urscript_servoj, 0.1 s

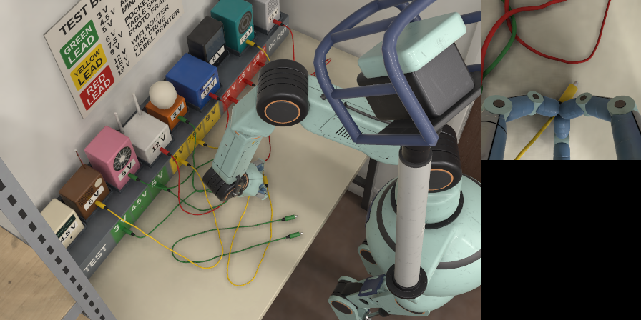R joints -30 45 110 132 -49 41, 380 92 17, 2 -57 -82, -86 -43 28, 2, tips 0 -10 132, 6 3 130, -8 6 132. Torso joints 287. Base. Camera -164 806 1541, 34 -41 -84, -83 -55 -7
servoj([-0.5234, 0.7868, 1.9222, 2.3063, -0.8511, 0.7149])
rq_move(251)
set_thumb([0.000, -0.010, 0.132])
set_index([0.006, 0.003, 0.130])
set_middle([-0.008, 0.006, 0.132])
set_torso([0.287])
set_base([0.000, 0.000, 0.0000])

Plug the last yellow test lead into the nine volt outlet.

servoj([-0.5260, 0.7472, 1.9341, 2.3259, -0.8728, 0.6883])
rq_move(255)
set_thumb([0.000, -0.008, 0.130])
set_index([0.006, 0.004, 0.130])
set_middle([-0.006, 0.003, 0.130])
